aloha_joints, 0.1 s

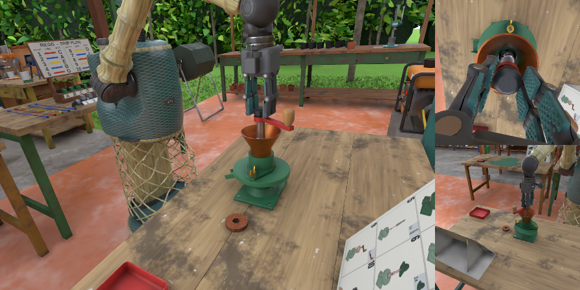R joints 143 -9 -9 78 14 -66 80, 861 -195 265, 0 0 -100, 100 5 0, 38. Torso joints 505. Base. Camera 1207 -730 453, -63 66 -41, 74 66 -8
[2.490, -0.160, -0.158, 1.367, 0.244, -1.149, 1.389, 0.34, 0.505, 0.000, 0.000, 0.000]

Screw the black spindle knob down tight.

[2.490, -0.160, -0.158, 1.367, 0.244, -1.150, 1.390, 0.44, 0.505, 0.000, 0.000, 0.000]
